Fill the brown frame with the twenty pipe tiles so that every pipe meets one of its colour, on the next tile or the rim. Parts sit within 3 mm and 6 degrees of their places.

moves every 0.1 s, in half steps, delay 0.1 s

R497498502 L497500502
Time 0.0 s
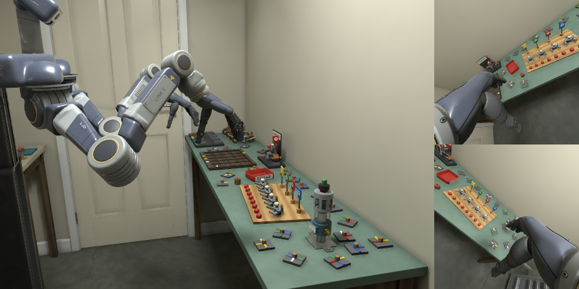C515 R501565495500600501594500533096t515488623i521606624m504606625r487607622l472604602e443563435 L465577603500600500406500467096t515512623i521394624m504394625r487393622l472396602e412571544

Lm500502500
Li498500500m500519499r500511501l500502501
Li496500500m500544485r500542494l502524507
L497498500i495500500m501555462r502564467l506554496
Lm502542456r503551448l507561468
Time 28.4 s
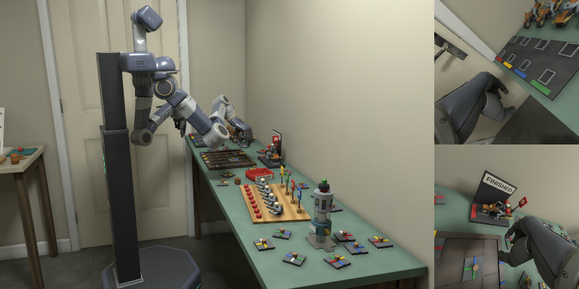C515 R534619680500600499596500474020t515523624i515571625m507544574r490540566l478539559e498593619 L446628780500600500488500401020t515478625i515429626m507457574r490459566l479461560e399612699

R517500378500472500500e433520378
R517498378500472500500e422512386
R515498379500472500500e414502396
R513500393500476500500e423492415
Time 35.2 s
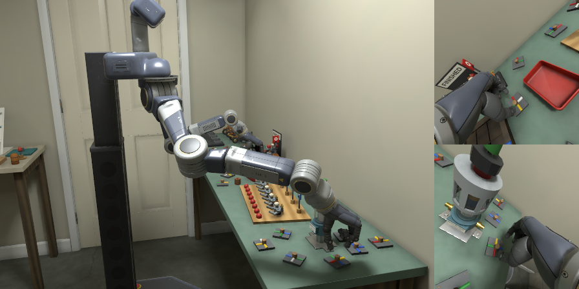C515 R581633461500600500598500520020t515523624i515571625m507544574r490540566l478539559e483573477 L545633659500600500400500491020t515478625i515429626m507457574r490459566l479461560e446610661

hold
R498498501500498500500 L498500501
hold
R497496502500500500500 L498500504
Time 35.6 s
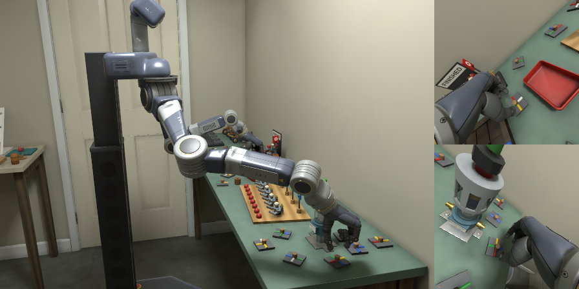C515 R581633461500600500598500520020t515523624i515571625m507544574r490540566l478539559e483574477 L545633659500600500400500491020t515478625i515429626m507457574r490459566l479461560e446610661

R497498502
hold
hold
hold
R497514502t500504500i500496500 L496516501t500494500i500507500
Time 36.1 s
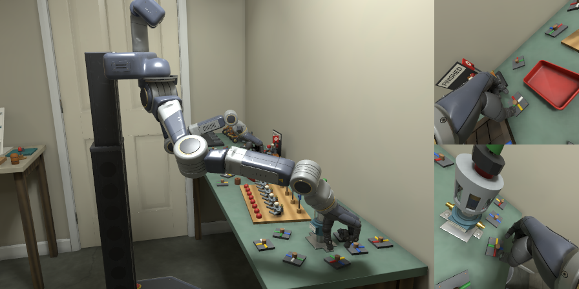C515 R581633461500600500598500520020t515523624i515571625m507544574r490540566l478539559e483574477 L545633659500600500400500491020t515478625i515429626m507457574r490459566l479461560e446610661

R497530502 L491532501
R497532502t500504500i500496500 L491534501t500494500i501507500
R497524502t500504500i500496500 L496526501t500494500i501507500
R497516502i500496500 L498518501t500495500i501507500
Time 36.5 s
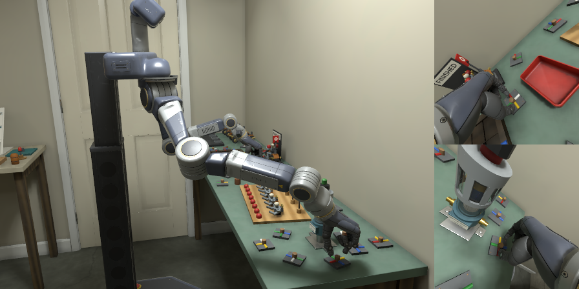C515 R581638461500600500598500520015t515526624i515568625m507544574r490540566l478539559e484576478 L544638659500600500400500491011t515472625i515435626m507457574r490459566l479461560e444611659

R498506501t500503500i500496500 L498510501t500495500i501507500
R498500501t500504500i500496500 Lt500494500i501507500
Ri500496500 Lt500498499i500503499
Rt499503500i500496500 Lt500495498i501507497m500500499r500500499l500500499
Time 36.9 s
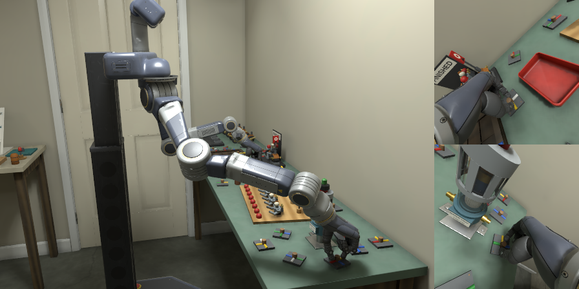C515 R581641461500600500598500520009t515530624i515563625m507544574r490540566l478539559e485577479 L544641659500600500400500491003t515467625i516442627m507457574r490459566l479461560e443611658

R498496501t500504500i501495500 Lt500492497i501509496m500500497r500500497l500500497
R498488501i501495500e501490494 L497492502
R498480501t500499500i500498500 L497480502m500500497r500500497
R497468502t500504498i500496498m500500499r500500499 L498468501t501492498m500500497r499500497l501499498
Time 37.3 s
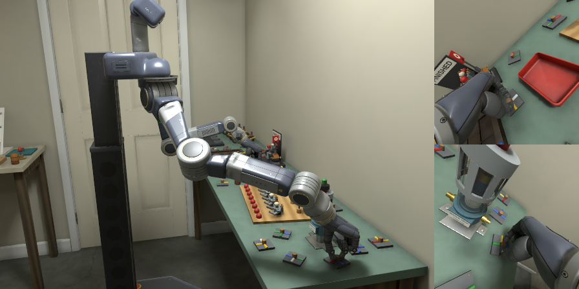C515 R581640461500600500598500520004t515533625i516559626m507544574r490540566l478539559e484576479 L544641659500600500400500491002t515467624i516443626m507457572r491459564l479461557e443611658

R497462502t501507497i501493497m500500497r500500497l501500497 L498464501m500500497l501499498
R497472502t501508498i501494498 L498474501m500500497r500500497l500499498
Rm500500497r500500497
Rm500500497r500500497l501501498 Lm500500497r500499497l500500498
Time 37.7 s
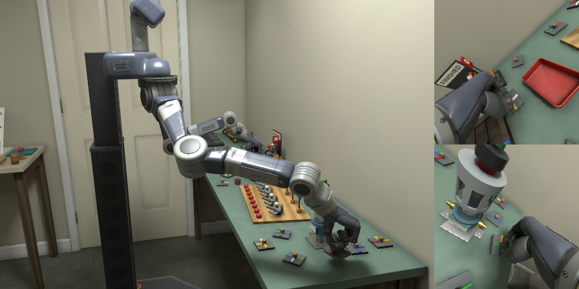C515 R581634461500600500598500520003t515533624i516558625m507544572r490540564l479539557e483574477 L544634659500600500400500491002t515467624i516443625m507457568r490460561l479460555e445611660

Ri501493498m500500497l501501498
R498494501m500500497r500500497l500500498 L498498501
R496484501m500500497l500500498 L497490500m500499498r500499499l500499499
R496474501500498500500 L496480498500498500500
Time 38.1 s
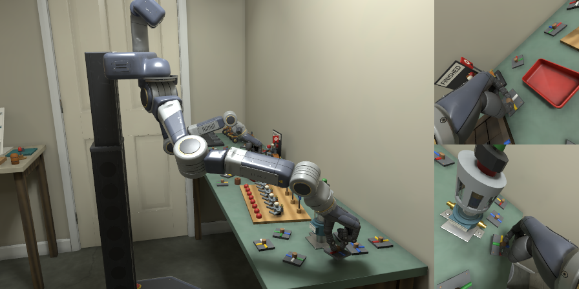C515 R581634461500600500598500520003t515534624i516558625m507544569r490540561l479540555e483574477 L544634659500600500400500491002t515467624i516443625m507456566r490459558l479460553e445611660

R494460502500496500500i501494498m500500497r500501498l500501498 L496470498500496500500
R491446501500496500500 L497458495500494500500
R487422502500494500500e488468479 L496426488500488500500
R484398502500490500500r500501499l500501500e489454474 L495400479500480500500
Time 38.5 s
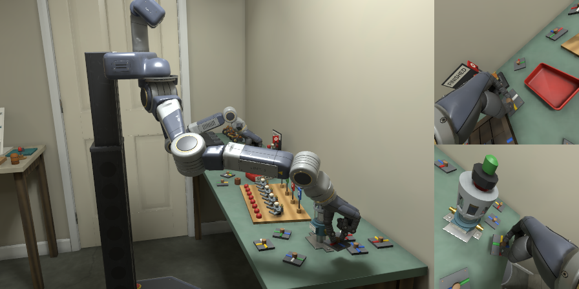C515 R580626461500600500597500522003t515534624i516558625m507545565r490541558l478541552e481571475 L544628658500600500401500488003t515467624i516443625m507455564r490458558l478459552e447610661

R478380501500486500500e490448475 L491404470500472500500
R470380502500480500500e489450478 L491426463498468501500
R441408503500460500500e482466481 L492460464498468501500
R411444502501438502500e472482485 L494486470498474501500
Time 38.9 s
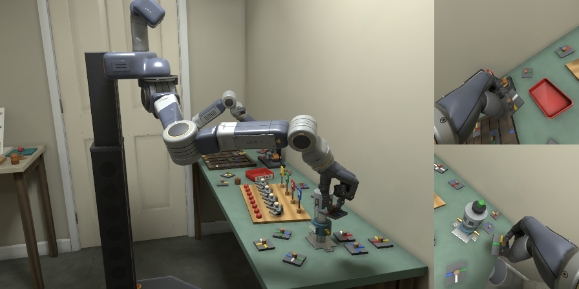C515 R576601461500600499594500533003t515534624i516558625m507544565r490542558l478541552e478561469 L542608651500600500405500469003t515467625i516443625m507455564r490458558l478459552e459605665

R392474500501424502500e468492489 L496498483500484500500
R387492499503420500500e471496491
R400498500503428500500
R418500502501440502500
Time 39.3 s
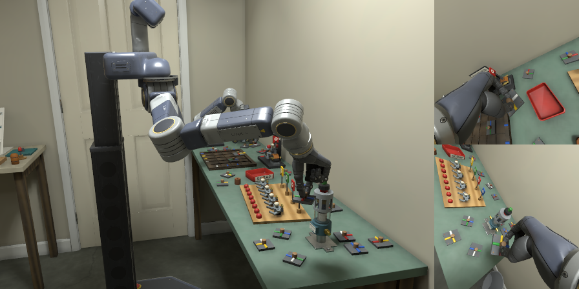C515 R554594461500600499565500576003t515534624i516558625m507544565r490542558l478542552e470558466 L542607647500600500410500456003t515467625i516443625m507455564r490458558l478459552e463604664

R438500502501456502500
R455500502501470502500
R475502503501482502500
hold
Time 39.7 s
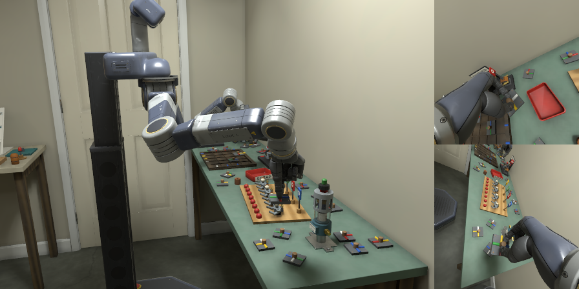C515 R540594461501600500535500594003t515534624i516558625m507544565r490542558l478542552e467558465 L542607647500600499410500456003t515467625i516443625m507455564r490458558l478459552e463604664

hold
R498498501
B500501501
B501507506
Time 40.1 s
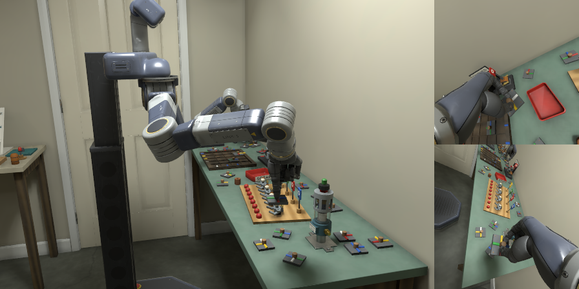C515 R539594461500600500532500595003t515534624i516558625m507544565r490542558l478542552e467558465 L542607647500600500410500457003t515467624i516443625m507455564r490458558l478459552e463604664

B503518517
B506530529
L496502512498500501500 B507541540
B508550548
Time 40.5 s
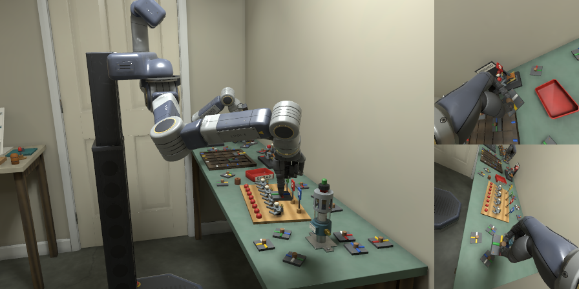C515 R545595473500600501527499596003t515534624i516558625m507544565r490542558l478542552e473558475 L538606659500600500412500452003t515467625i516443625m507455564r490458558l478459552e459604673

Lt502491498i501507498 B509557554
B510560557
B509561558
B508559556
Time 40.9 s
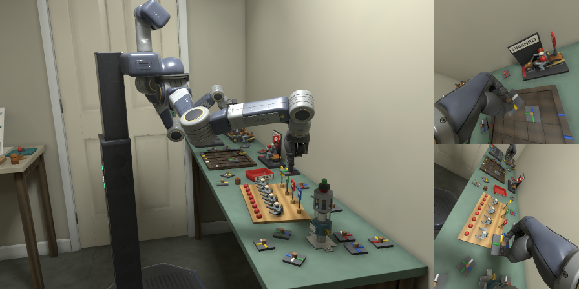C515 R560594521500600500511500599003t515534624i516558625m507544565r490542558l478542552e488558509 L523607703499600499421499439002t516466625i516442626m507455564r490458558l478459552e442604702

B508554552
B507546545
B506537536
B505526525
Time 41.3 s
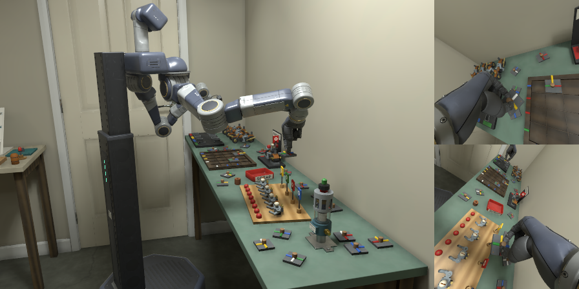C515 R566594568500600500495500600003t515534624i516558625m507544565r490542558l478542552e497558545 L500607742500600499432499427002t516466625i516442626m507455564r490458558l478459552e421604728

B503513513
hold
hold
hold
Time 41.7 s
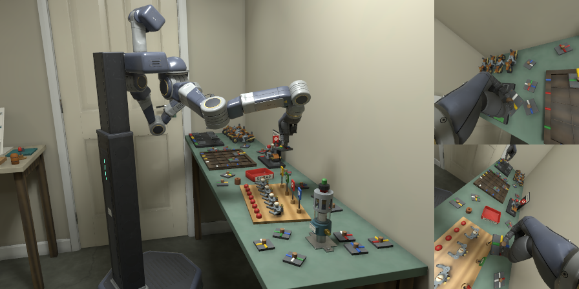C515 R566594583500600499490501599003t515534624i516558625m507544565r490542558l478542552e499558556 L492607753500600499436499424002t516466625i516442626m507455564r490458558l478459552e414604735

hold
hold
hold
hold
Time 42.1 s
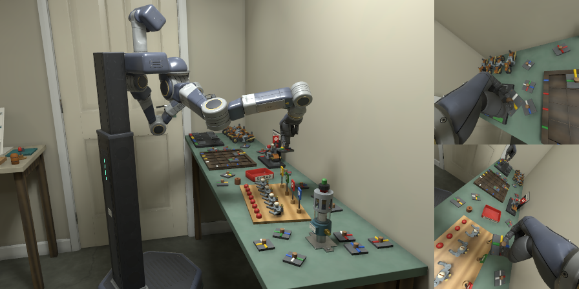C515 R567594581500600500490500600003t515534624i516558625m507544565r490542557l478542552e499558555 L493607752499600499435499424002t516466625i516442626m507455564r490458558l478459552e414604735

hold
hold
hold
L500504490500490500500
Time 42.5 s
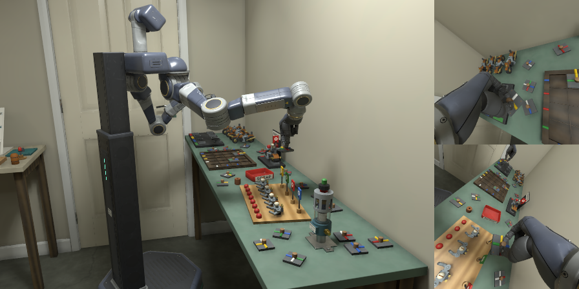C515 R567594581500600500490500600003t515534624i516558625m507544565r490542558l478542552e499558556 L493607752499600499436499424002t516466625i516442626m507455564r490458558l478459552e414604735

L504512475499480498500t500493498i501509498
L509524457499470498500
L512540445499458498500
L517566434499448498500
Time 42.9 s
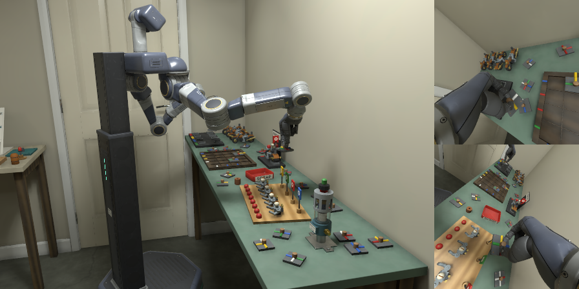C515 R566594582500600500490500600003t515534624i516558625m507544565r490542558l478542552e499558556 L494610746500600499447499415002t516466625i516442626m507455564r490458558l478459552e417604732

L519588430497446500500
L514584444499458498500
L506570464499472498500
L502554479499482498500
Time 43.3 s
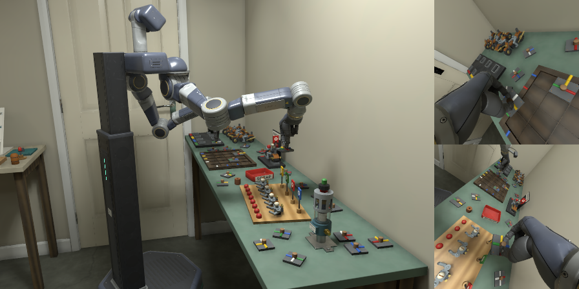C515 R567594581500600500490500600003t515534624i516558625m507544565r490542558l478542552e499558556 L498627732501600498481499402002t515467625i516443626m507455564r490458558l478459552e422606724

L501536487499488498500
L500518493500494500500
hold
hold
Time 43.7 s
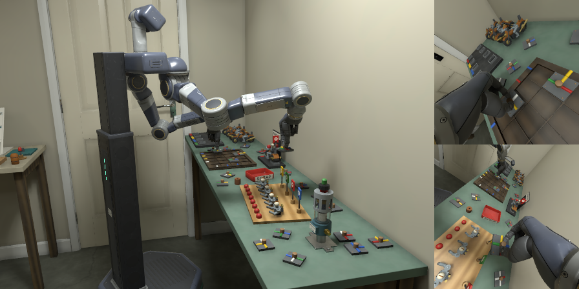C515 R566594581500600500490500600003t515534624i516558625m507544565r490542558l478542552e499558556 L499635729502600498491498400002t515467625i516443626m507455564r490458558l478459552e422607721

hold
L497498502499500498500
L498500501
L498506501497500502500
L498512501496498505500
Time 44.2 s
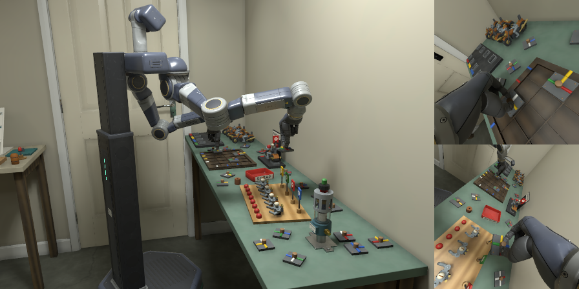C515 R566594581500600500490500600003t515534624i516558625m507544565r490542558l478542552e499558556 L499636729502600498491498400002t515467625i516443626m507455564r490458558l478459552e422607721

L498512501498498504500
L498508501
L500502503
L502500506
